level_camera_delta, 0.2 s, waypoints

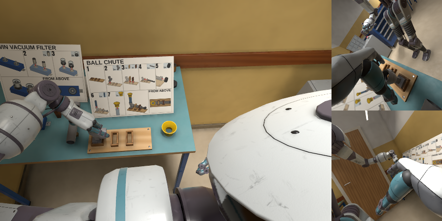R 216 804 253, -72 32 -62, -69 -37 62, 119, tips 21 -14 152, 30 130 154, 6 130 154. L -275 873 512, 15 96 21, -91 6 41, 85, tips 21 14 152, 22 -129 153, 8 -54 93. Base. Camera 1803, 4 81 58, 100 -5 0

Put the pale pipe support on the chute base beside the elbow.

R500500500t500500500i500500500m500500500 L493467494501500499488t500489501i500505501m500500500 B500500500
